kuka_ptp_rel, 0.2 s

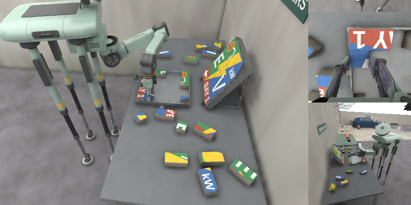R joints -20 105 76 133 70 90 80, 444 -256 55, 1 0 -100, 26 97 0, 51. Torso joints 570. Base. Camera 373 -1123 858, 8 70 -71, 99 -13 -2

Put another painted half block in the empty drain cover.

PTP_REL {A1 0.21, A2 0.13, A3 0.16, A4 -0.15, A5 0.02, A6 0.09, A7 -0.07}
GRIP(60.8)
